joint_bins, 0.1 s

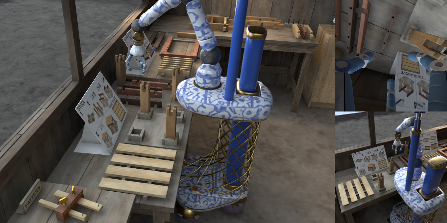R joints 14 19 9 113 -3 47 -84, 471 -37 1006, 2 2 -100, 16 99 2, 77, tips 0 -47 146, 40 23 146, -40 23 146. Torso joints 579. Base. Camera 37 1700 1816, 12 -84 -53, -99 -16 3

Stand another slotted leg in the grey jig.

131 137 124 114 126 133 129 140 128 128 128 128 128 128 128 128 128 128 128 128 128
